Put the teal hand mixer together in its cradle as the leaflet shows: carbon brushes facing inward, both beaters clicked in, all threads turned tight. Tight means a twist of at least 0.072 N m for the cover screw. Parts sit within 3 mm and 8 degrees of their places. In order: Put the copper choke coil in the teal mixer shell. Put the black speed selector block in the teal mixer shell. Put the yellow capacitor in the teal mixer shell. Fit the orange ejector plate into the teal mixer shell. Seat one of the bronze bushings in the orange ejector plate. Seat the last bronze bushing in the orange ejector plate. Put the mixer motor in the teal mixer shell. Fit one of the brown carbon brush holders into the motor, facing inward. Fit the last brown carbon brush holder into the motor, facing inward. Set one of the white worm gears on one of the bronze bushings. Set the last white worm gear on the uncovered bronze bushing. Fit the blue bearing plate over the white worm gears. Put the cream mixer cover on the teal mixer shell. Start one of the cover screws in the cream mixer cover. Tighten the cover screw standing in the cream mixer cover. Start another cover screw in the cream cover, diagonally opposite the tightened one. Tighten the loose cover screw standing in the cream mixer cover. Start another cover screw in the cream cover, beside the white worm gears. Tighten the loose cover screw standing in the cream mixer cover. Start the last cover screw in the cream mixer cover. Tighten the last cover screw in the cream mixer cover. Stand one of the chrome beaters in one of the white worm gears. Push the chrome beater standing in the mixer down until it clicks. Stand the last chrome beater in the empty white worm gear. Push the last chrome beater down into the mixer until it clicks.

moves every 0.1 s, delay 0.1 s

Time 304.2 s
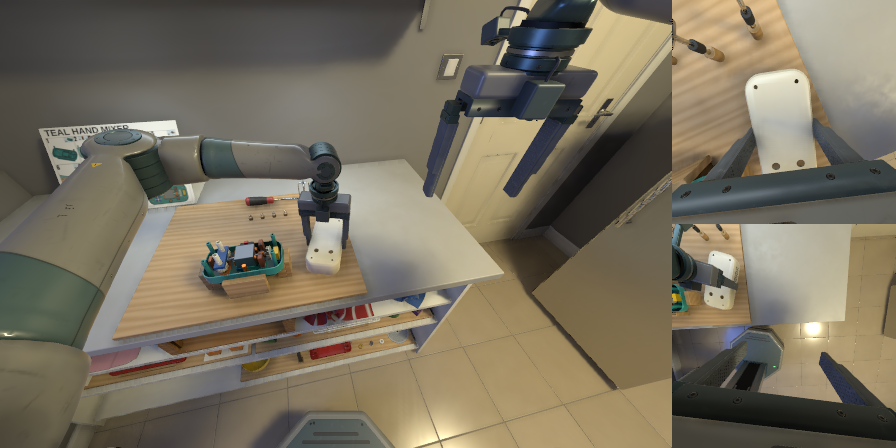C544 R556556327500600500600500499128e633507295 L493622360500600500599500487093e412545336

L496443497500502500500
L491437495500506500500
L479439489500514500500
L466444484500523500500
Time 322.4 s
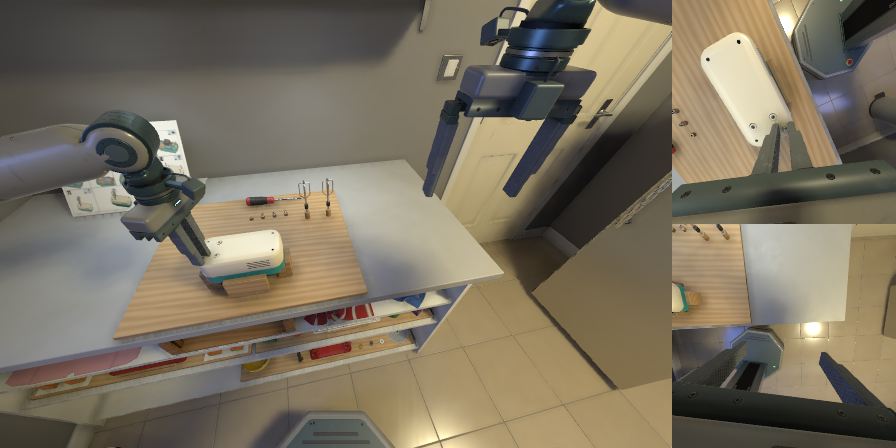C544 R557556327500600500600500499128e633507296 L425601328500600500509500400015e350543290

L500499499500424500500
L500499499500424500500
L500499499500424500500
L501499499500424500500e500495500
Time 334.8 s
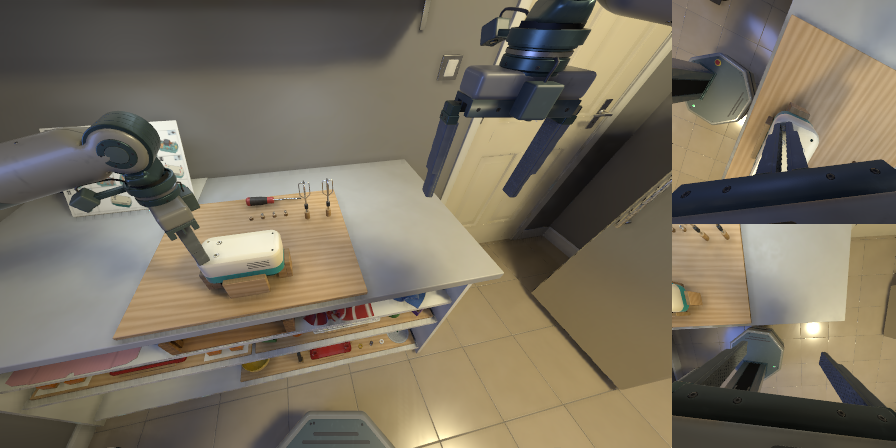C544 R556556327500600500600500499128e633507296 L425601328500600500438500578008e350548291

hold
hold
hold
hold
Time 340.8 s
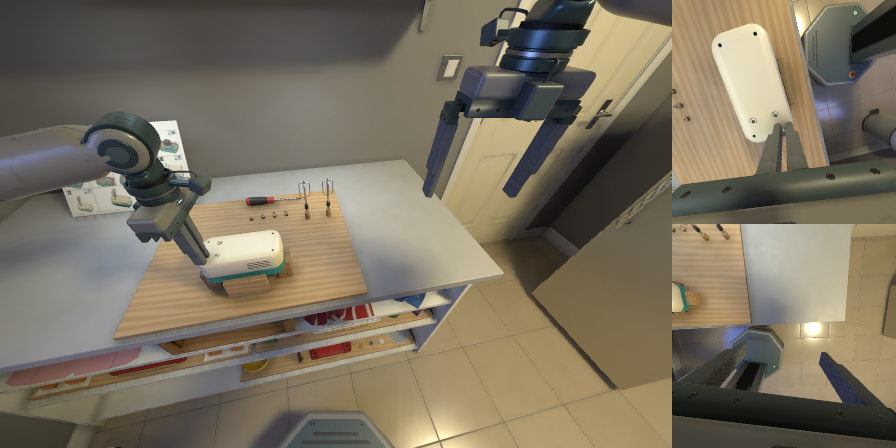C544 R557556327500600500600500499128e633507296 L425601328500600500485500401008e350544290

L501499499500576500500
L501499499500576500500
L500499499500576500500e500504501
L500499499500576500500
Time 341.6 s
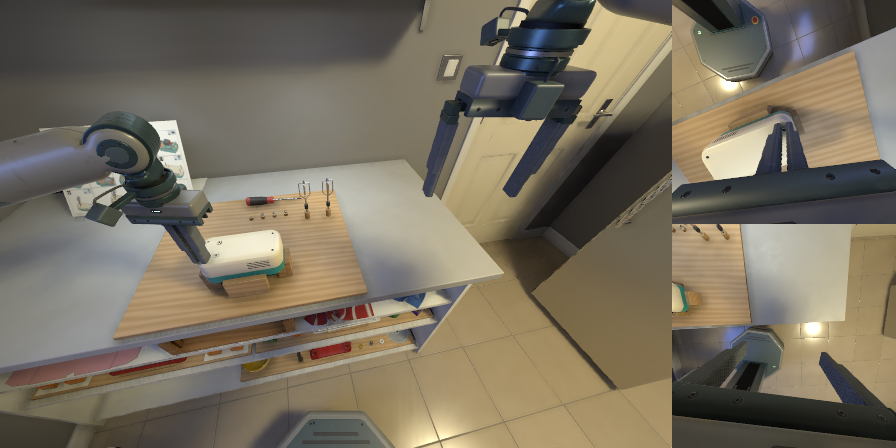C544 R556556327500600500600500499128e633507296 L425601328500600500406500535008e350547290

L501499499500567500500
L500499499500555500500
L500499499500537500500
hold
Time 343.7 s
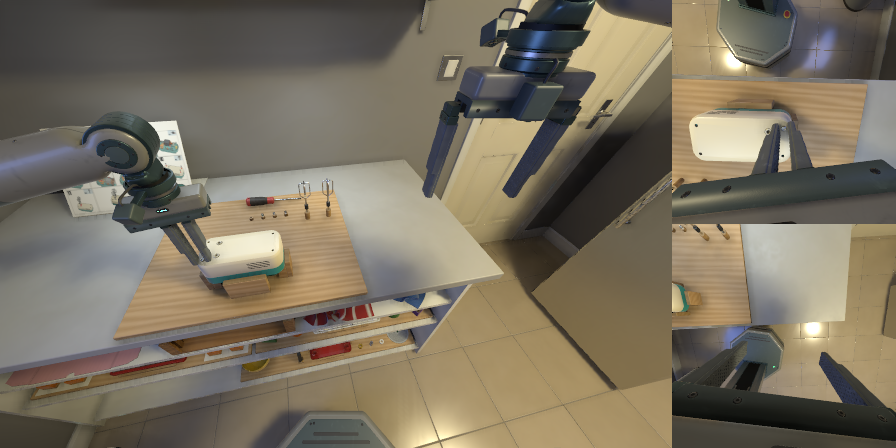C544 R556556327500600500600500499128e633507296 L425601328500600500420500440015e350545290

L500499498500431500500e501496500
L500499498500431500500
L500499498500432500500
L500499499500432500500e501494500
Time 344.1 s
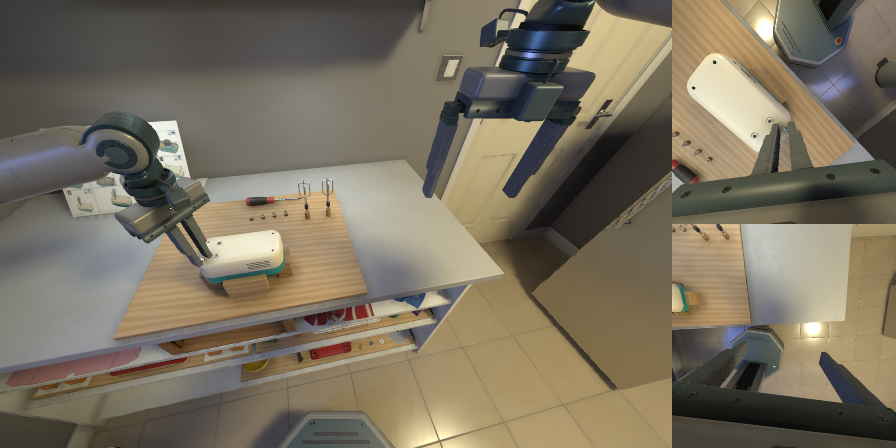C544 R557556327500600500600500499128e633507296 L425601328500600500484500401015e349544290

L500499499500432500500
L500499499500431500500
L501499499500431500500
L501499499500433500500
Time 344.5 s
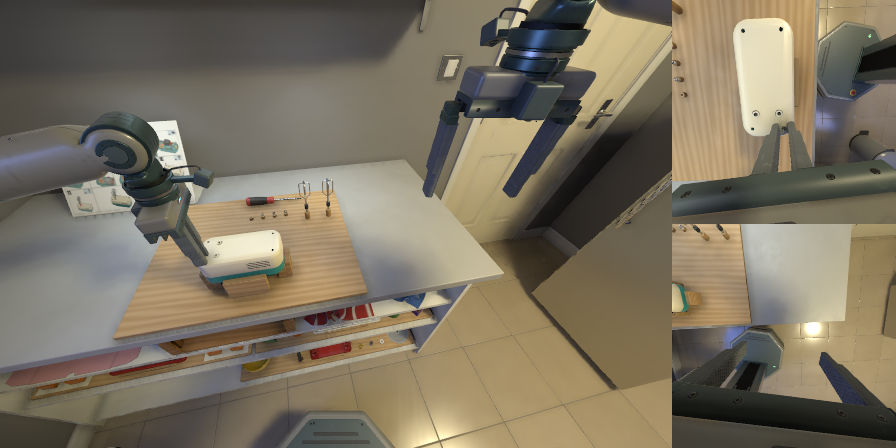C544 R556556327500600500600500499128e633507296 L425601328500600500556500417015e349542289

L501499499500440500500e501495501
L500499499500450500500
L500499499500467500500
hold
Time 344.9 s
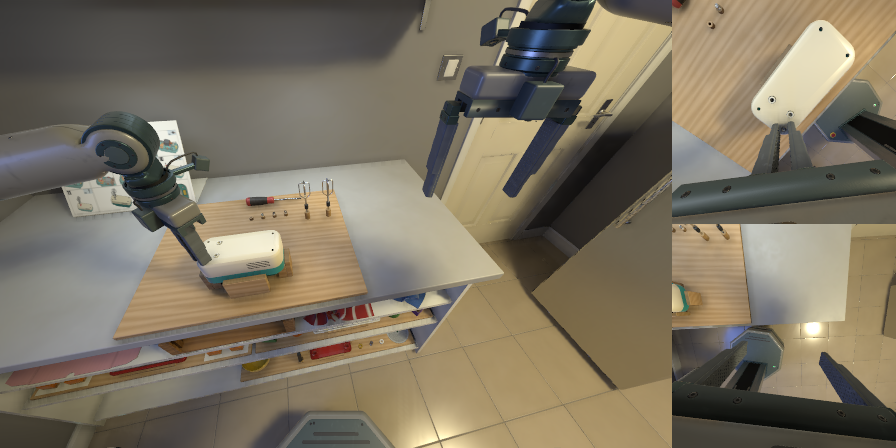C544 R556556327500600500600500499128e633507296 L425601328500600501592500462015e350541289

hold
hold
L501499499500499500500
hold
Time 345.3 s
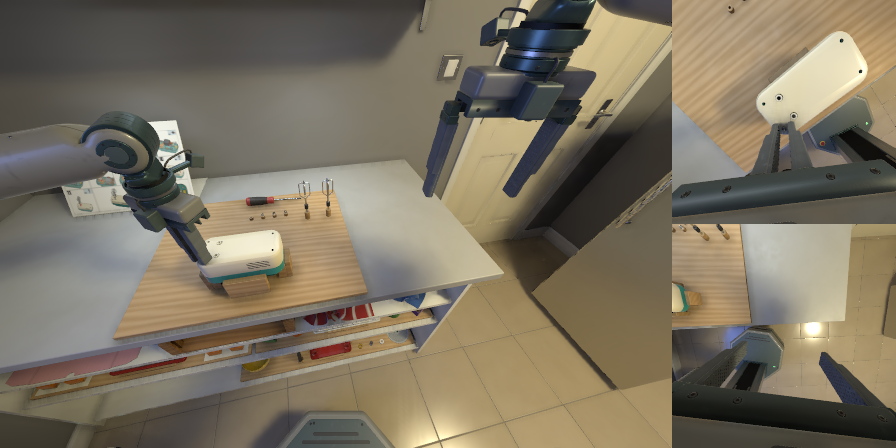C544 R556556327500600500600500499128e633507296 L425601328500600500594500467015e350541289

hold
L500499499500508500485
L500499499500519500500
L500500499500536500500
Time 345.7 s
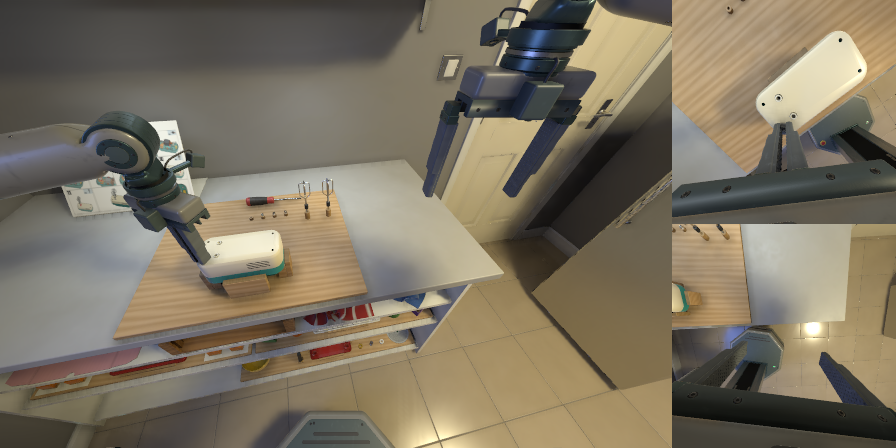C544 R556556327500600500600500499128e633507296 L425601328500600500592500461007e350541289

L500500499500551500500
L500500499500561500500e500503501
L500500499500566500500
L500500499500568500500
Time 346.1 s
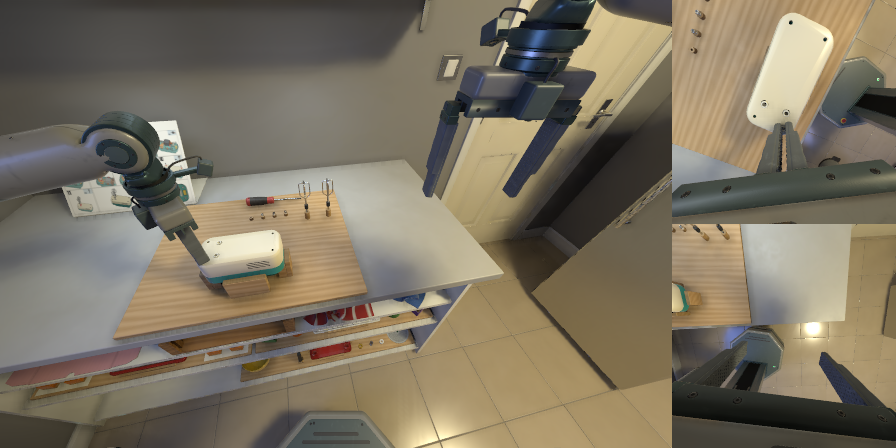C544 R556556327500600500600500499128e633507296 L425601328500600500545500411007e349542289

L500499499500568500500
L500500499500568500500e501503502
L500500499500568500500
L500500499501569500500
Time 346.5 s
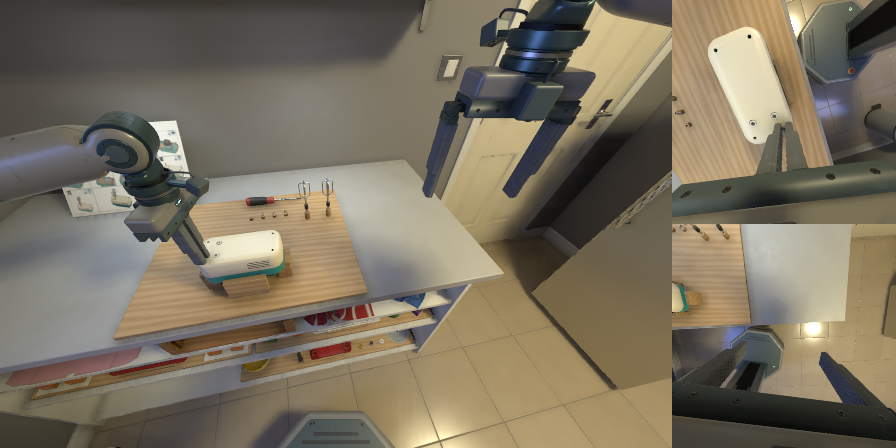C544 R556556327500600500600500499128e633507296 L425601328500600500472500404007e350544290

L500500499501569500500
L500500499501569500500
L500500499500568500500e501504502
L500500499500568500500
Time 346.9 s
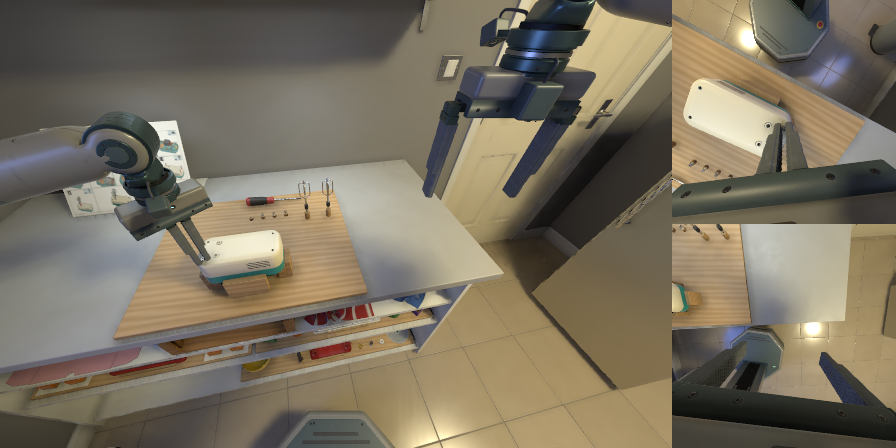C544 R557556327500600500600500499128e633507296 L425601328500600500414500450008e350545290

L501499499500569500500
L501499499501569500500
L500499499501569500500e502503502
L500499499500569500500
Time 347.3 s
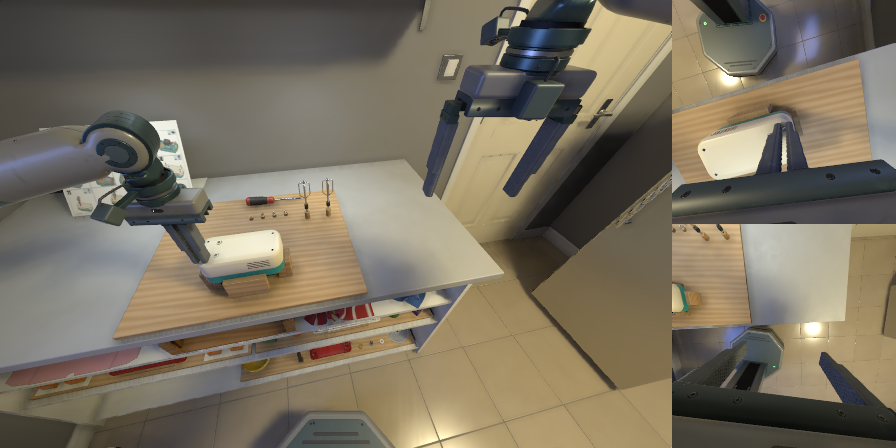C544 R557556327500600500600500499128e633507296 L425601328500600500401500513008e350546290

L500499499500568500500
L500499499500561500500
L500499499500550500500e500503501
L501499499500533500500
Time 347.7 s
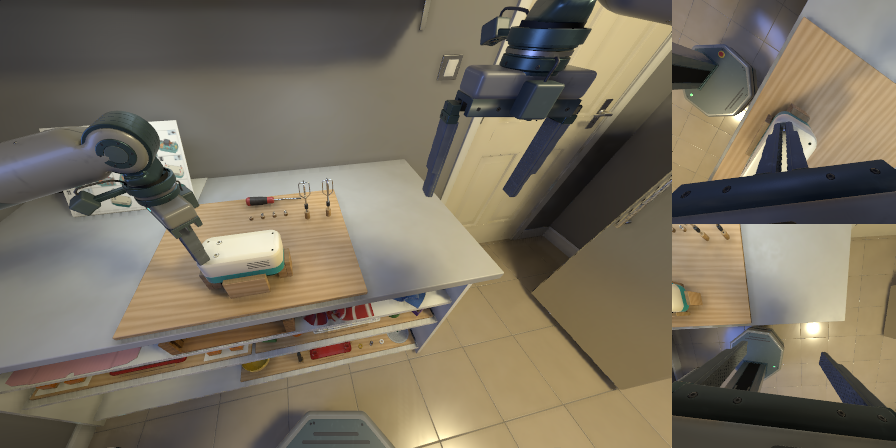C544 R556556327500600500600500499128e633507296 L425601328500600500435500576008e350548291

L501499499500518500500
hold
hold
hold
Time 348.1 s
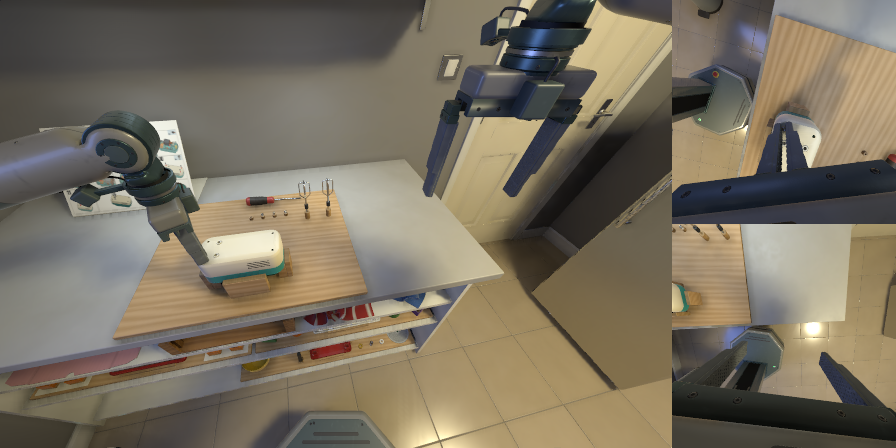C544 R557556327500600500600500499128e633507296 L425601328500600500443500582007e350547291

hold
L500499499500500500510
L500499499500500500508
hold
hold
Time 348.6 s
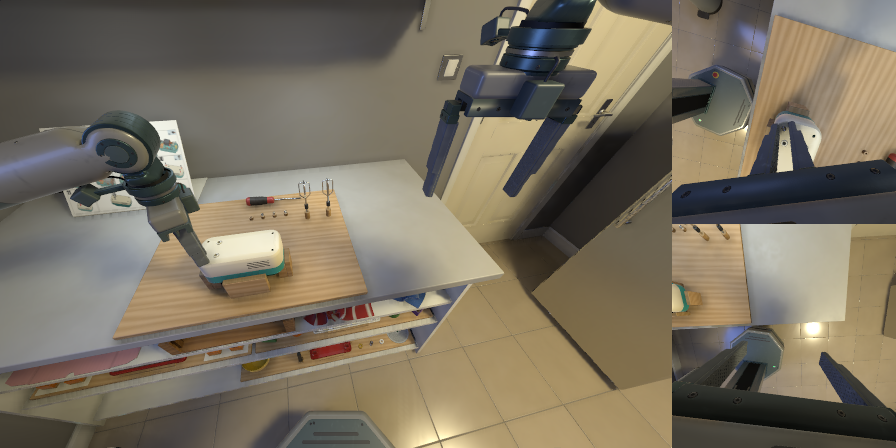C544 R556556327500600500600500499128e633507296 L425601328500600500444500583015e350547291

L501498499
L501490500500499500500
L501482503500496500500
L502481511500487500500
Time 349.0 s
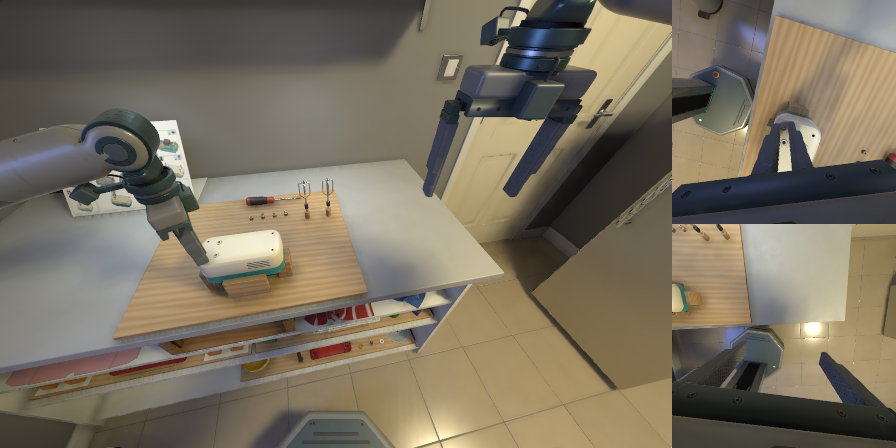C544 R557556327500600500600500499128e633507296 L425598328500600500442500581015e350547291

L504485520500477500500
L505492530500464500500e513494518
L506498538500455500510e517494522
L507504544501448500500e519496524
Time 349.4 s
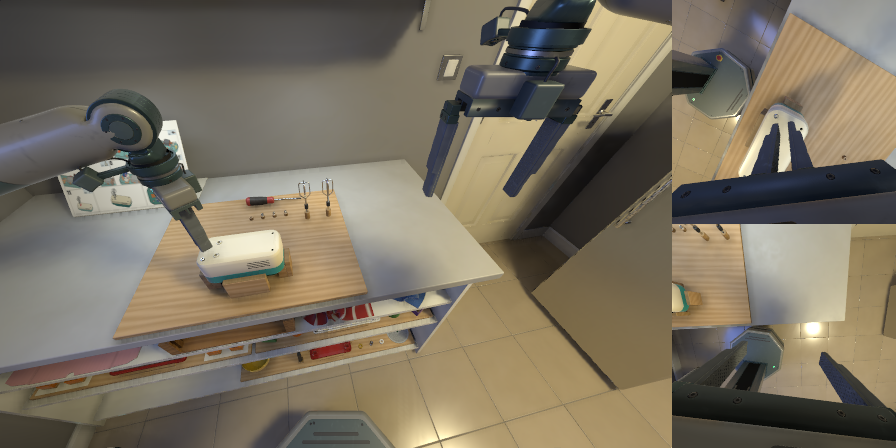C544 R556556327500600500600500499128e633507296 L427596338500600499415501553025e354545296

L508508548501445500500e520497525
L508511549501443500500e521502526
L508512550501442501500e523502527
L508514549501442501500e524504527
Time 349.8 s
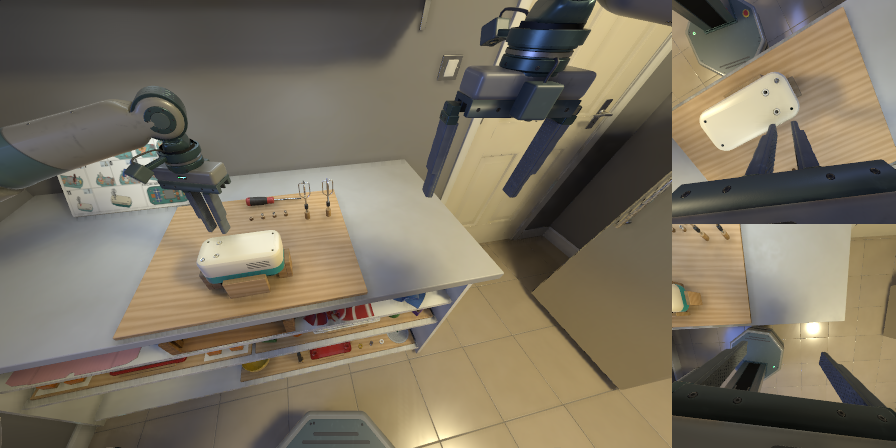C544 R556556327500600500600500499128e633507296 L429599354500600499400500492025e360544304

L508516550501442501500e526503527
L508517549501442500500
L508519550501442500500
L507520550501442500500
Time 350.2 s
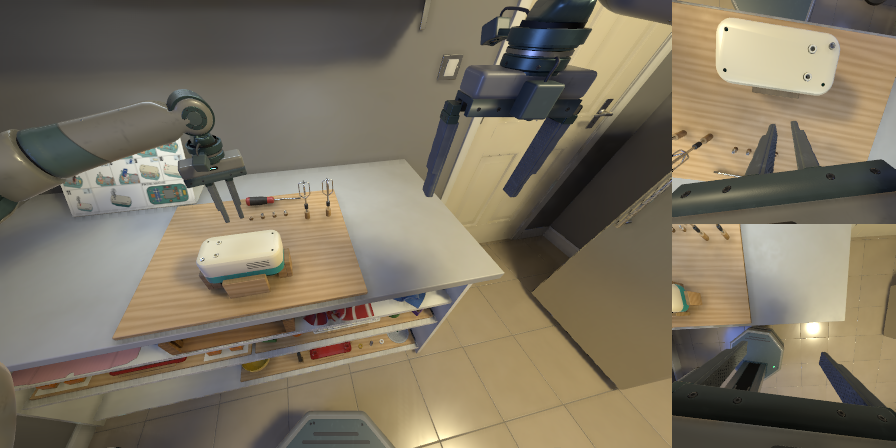C544 R556556327500600500600500499128e633507295 L431604368500600499420500440025e368545312

L508522550501442501500
L508524550501442501500
L508526549501443501500e535510526
L507527545501447501500
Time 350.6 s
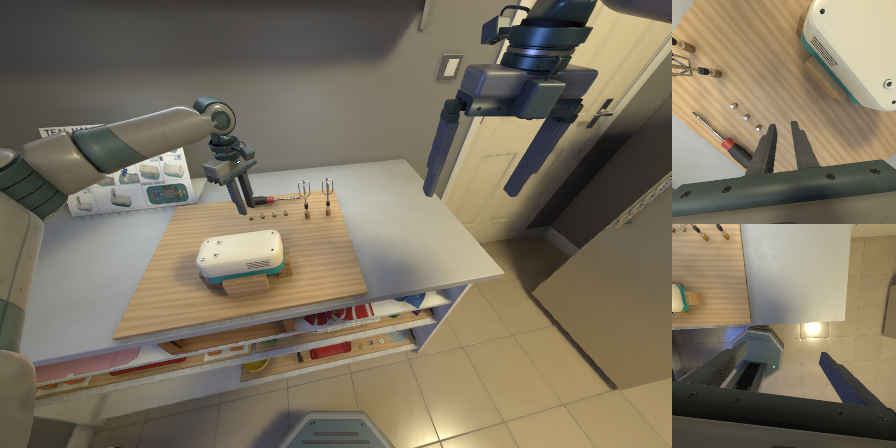C544 R556556327500600500600500499128e633507295 L434613386500600499479499402025e378549320

L506527541502452501500
L505527532502462500500
L503526523501472500500
L502519514501483500500
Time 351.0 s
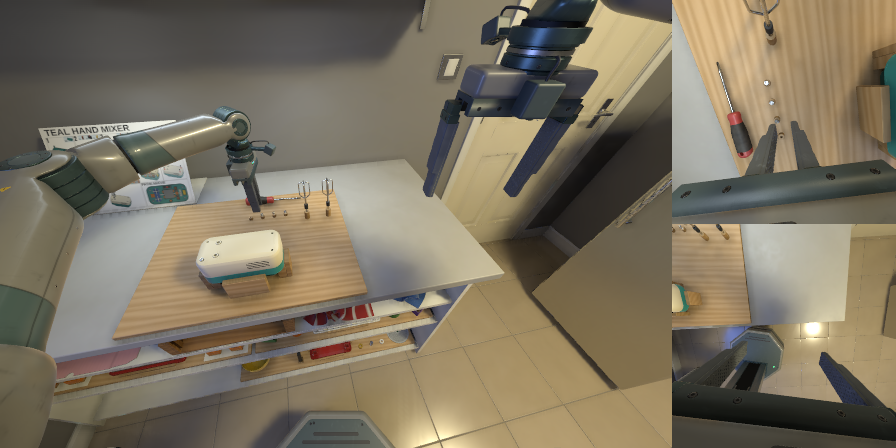C544 R556556327500600500600500499128e633507295 L436621396500600499520499402025e387552326

hold
hold
hold
hold
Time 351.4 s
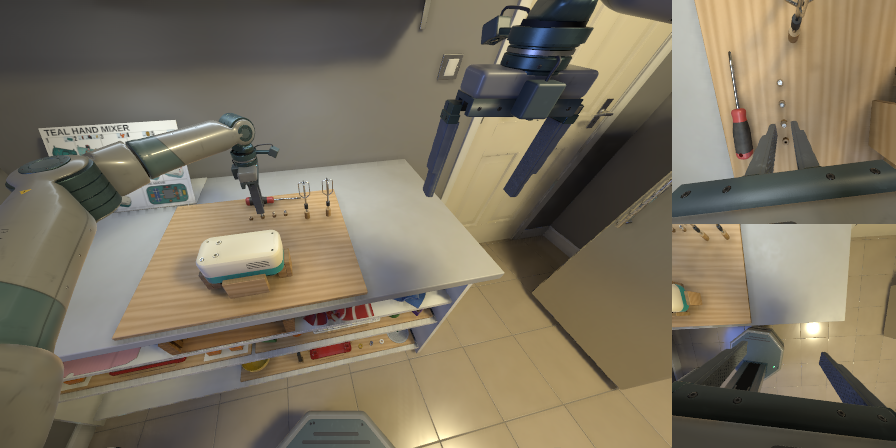C544 R556556327500600500600500499128e633507295 L436623398500600500525500403025e388554327

hold
L500504499
L500508499
L500512499
L500512499
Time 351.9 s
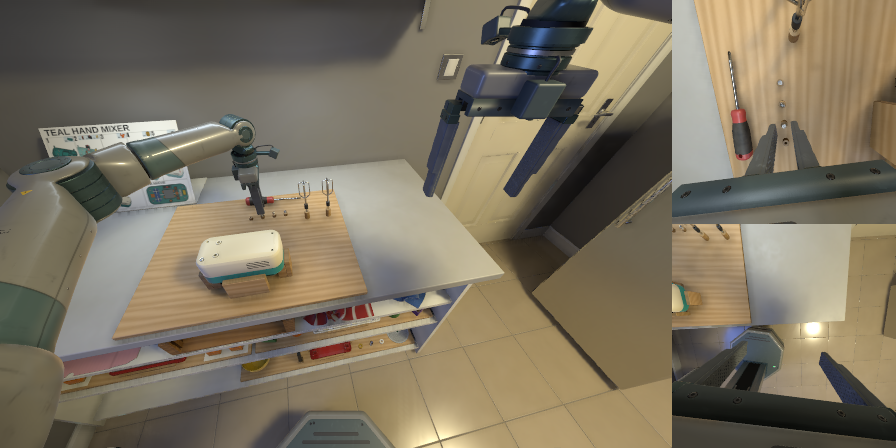C544 R556556327500600500600500499128e633507295 L436625398500600500524500403025e388555327

L500510499
L500507499
L500504499
hold
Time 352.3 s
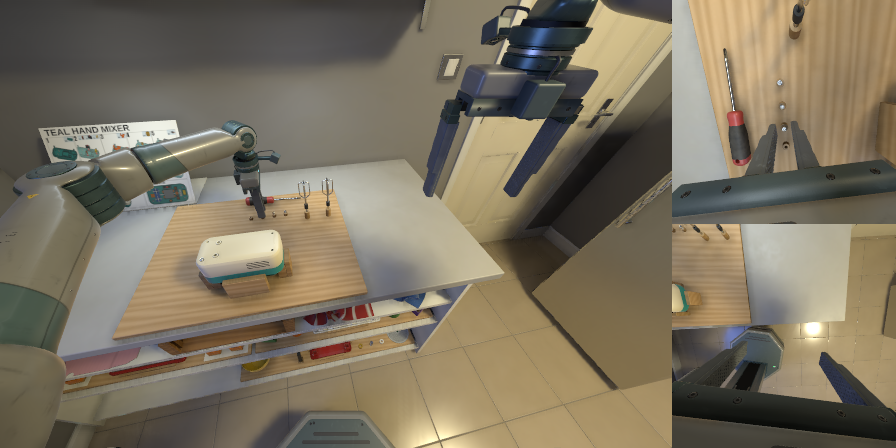C544 R556556327500600500600500499128e633507295 L436628398500600500524500403025e389557327

hold
L500499499500500500475
hold
hold
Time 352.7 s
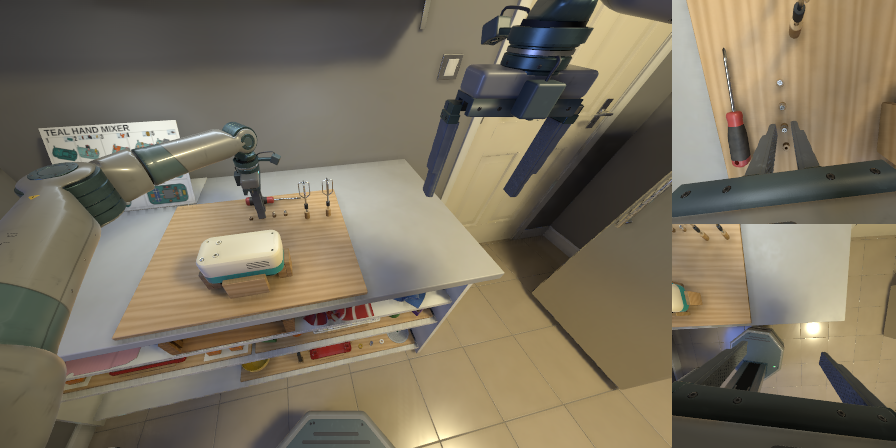C544 R556556327500600500600500499128e633507295 L436629398500600500524500403008e389557327

hold
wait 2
L500489499
L500480498500498500500
L503473493500491500500e499485500
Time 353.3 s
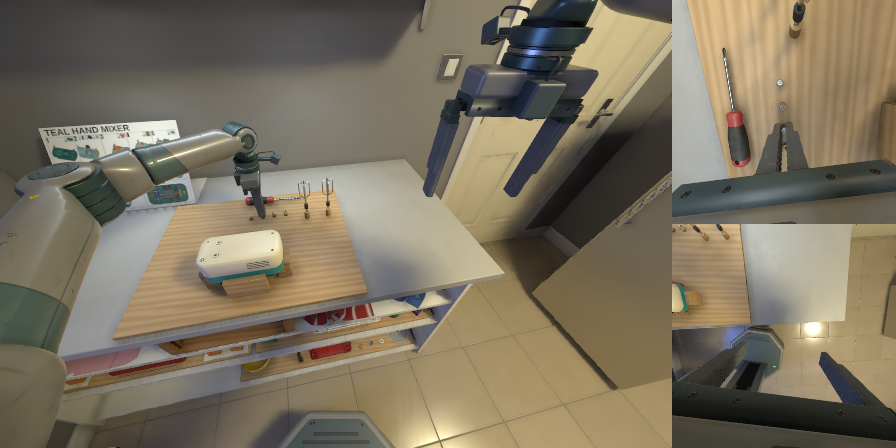C544 R556556327500600500600500499128e633507295 L436627398500600500525500403008e389556327

L506472487500482500500
L509473479500470500500
L512473473500460500500
L514474469500452500500
